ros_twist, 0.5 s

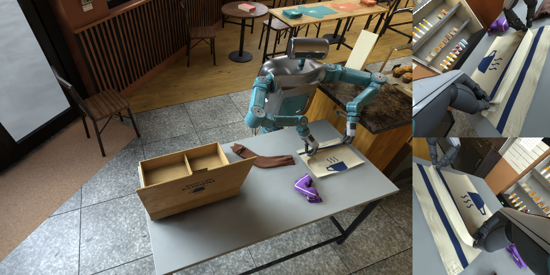R 487 -88 43, 0 0 -100, 91 42 0, 0, tips 13 37 125, 23 49 125, 5 53 126. L 488 176 44, 0 0 -100, -91 42 0, 0, tips 14 -39 125, 24 -48 125, 5 -50 126. Base. Camera 1227 -977 1162, -67 22 -70, 33 95 -2

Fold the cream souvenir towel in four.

right_twist: {linear: {x: 0.000, y: 0.000, z: -0.033}, angular: {x: 0.00, y: 0.00, z: 0.00}}
right_gripper: {position: 0.000}
right_thumb: {thumb_x: 0.000, thumb_y: 0.000, thumb_z: 0.000}
right_index: {index_x: 0.000, index_y: 0.000, index_z: 0.000}
right_middle: {middle_x: 0.000, middle_y: 0.000, middle_z: 0.000}
left_twist: {linear: {x: 0.000, y: -0.001, z: -0.033}, angular: {x: 0.00, y: 0.00, z: 0.00}}
left_gripper: {position: 0.000}
left_thumb: {thumb_x: 0.000, thumb_y: 0.000, thumb_z: 0.000}
left_index: {index_x: 0.000, index_y: 0.000, index_z: 0.000}
left_middle: {middle_x: 0.000, middle_y: 0.000, middle_z: 0.000}
cmd_vel: {linear: {x: 0.000, y: 0.000}, angular: {z: 0.000}}
